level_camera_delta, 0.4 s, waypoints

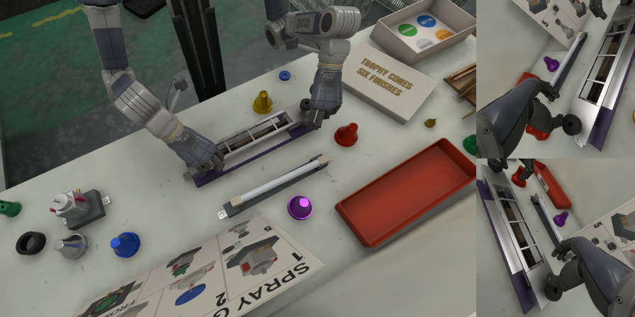R -118 599 261, 0 100 0, 89 0 -46, 37, tips 15 26 123, 24 78 125, 6 78 125, -10 40 66, -21 39 60. L 182 597 394, 0 100 0, 13 0 99, 37, tips 13 -27 123, 24 -79 126, 6 -78 125, -10 -40 66, -21 -39 59. Base. Camera 697, -5 92 40, 100 5 0

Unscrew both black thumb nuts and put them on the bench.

R471500499500500500507t502494501i500496500m500497500l500500500 L489501528500500500516t498517502i499501500m500500500r500500500l501500499 B500500500
